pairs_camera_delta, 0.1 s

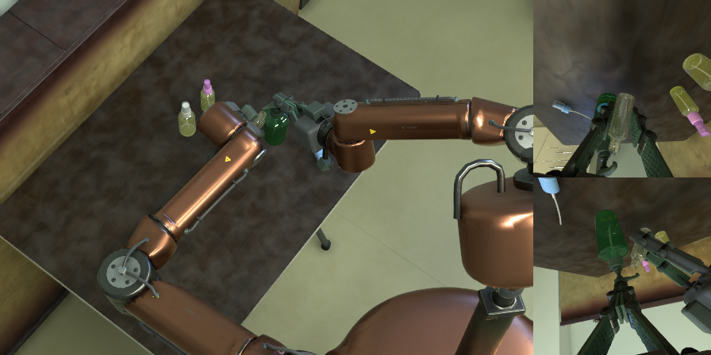R 32 -167 1950, -53 -42 74, -81 51 -29, 0. L -34 -112 2018, 21 -3 98, -67 -73 13, 28. Camera 2587, 4 -45 -89

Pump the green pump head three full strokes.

R: position x=+0 y=+9 z=+18 rotation rx=-0.6 ry=+0.4 rz=-0.2 | L: position x=+0 y=+0 z=+1 rotation rx=-0.1 ry=+0.0 rz=+0.0 grip=-28
